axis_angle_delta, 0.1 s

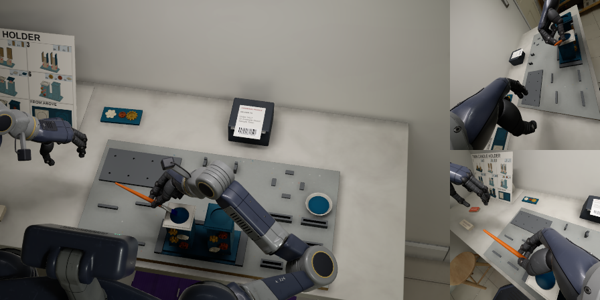R 417 -5 185, -38 57 -73, 92 27 -28, 3, tips 16 37 124, 24 55 127, 6 54 124, -10 42 57, -20 38 53. L 484 241 221, 1 0 -100, -58 82 0, 60, tips 14 -9 124, 24 -84 125, 6 -84 125, -10 -40 66, -21 -39 60. Base. Camera -415 -357 1621, 57 12 -81, 18 -98 -2

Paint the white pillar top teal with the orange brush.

right position: -0.9 0.0 0.0; rotation: 0.68 -0.62 -0.39 0.1; gripper: 0.0; thumb: 0.5 4.1 -2.4; index: -0.6 -2.2 -1.0; middle: -0.1 -1.7 -1.0; ring: 0.0 0.0 -0.1; little: 0.1 0.0 0.1
left position: 0.0 0.0 0.0; gripper: 6.0; thumb: 0.0 0.0 0.0; index: 0.0 0.0 0.0; ring: 0.0 -0.1 -0.1; little: 0.0 0.0 0.0
base: 0.0 0.0 0.0
